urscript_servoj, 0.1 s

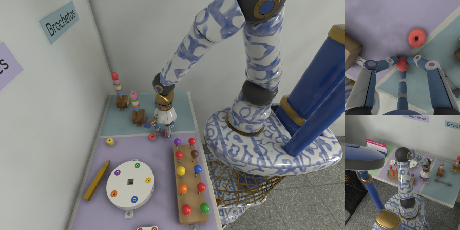R joints -37 26 -43 131 33 33 46, 399 -1 16, 0 0 -100, 23 -97 0, 24, tips 0 -20 146, 17 10 146, -17 10 146. Torso joints 519. Base. Camera 398 449 576, -5 -70 -71, -100 6 0
servoj([-0.6497, 0.4539, -0.7435, 2.2862, 0.5737, 0.5840, 0.8082])
rq_move(212)
set_thumb([0.000, -0.020, 0.146])
set_index([0.017, 0.010, 0.146])
set_middle([-0.017, 0.010, 0.146])
set_torso([0.519])
set_base([0.000, 0.000, 0.0000])

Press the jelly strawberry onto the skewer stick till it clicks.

servoj([-0.6506, 0.4534, -0.7443, 2.2860, 0.5726, 0.5848, 0.8094])
rq_move(240)
set_thumb([0.000, -0.017, 0.145])
set_index([0.011, 0.007, 0.143])
set_middle([-0.012, 0.007, 0.144])
set_base([0.000, 0.000, 0.0005])
